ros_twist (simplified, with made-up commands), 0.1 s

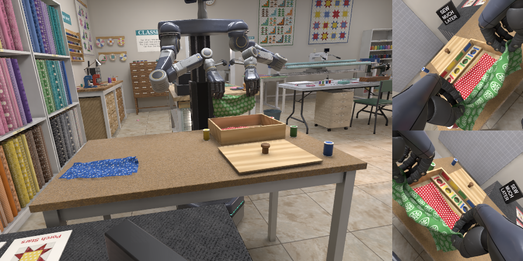R 319 16 182, -5 -1 -100, 96 26 -5, 0, tips 16 44 122, 21 57 125, 4 58 124, -13 55 122, -28 57 109. L 317 185 182, -5 1 -100, -96 26 5, 0, tips 16 -42 123, 21 -56 125, 4 -56 125, -13 -51 122, -28 -53 110. Base. Camera 1534 -301 360, -95 14 -28, 16 99 -5

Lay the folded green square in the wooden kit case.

right_twist: {linear: {x: -0.002, y: -0.003, z: -0.032}, angular: {x: 0.00, y: 0.00, z: 0.00}}
right_gripper: {position: 0.000}
right_thumb: {thumb_x: 0.000, thumb_y: 0.000, thumb_z: 0.000}
right_index: {index_x: 0.000, index_y: 0.000, index_z: 0.000}
right_middle: {middle_x: 0.000, middle_y: 0.000, middle_z: 0.000}
right_ring: {ring_x: 0.000, ring_y: 0.000, ring_z: 0.000}
right_little: {little_x: 0.000, little_y: 0.000, little_z: 0.000}
left_twist: {linear: {x: 0.001, y: 0.001, z: -0.033}, angular: {x: 0.00, y: 0.00, z: 0.00}}
left_gripper: {position: 0.000}
left_thumb: {thumb_x: 0.000, thumb_y: 0.000, thumb_z: 0.000}
left_index: {index_x: 0.000, index_y: 0.000, index_z: 0.000}
left_middle: {middle_x: 0.000, middle_y: 0.000, middle_z: 0.000}
left_ring: {ring_x: 0.000, ring_y: 0.000, ring_z: 0.000}
left_little: {little_x: 0.000, little_y: 0.000, little_z: 0.000}
cmd_vel: {linear: {x: 0.000, y: 0.000}, angular: {z: 0.00}}
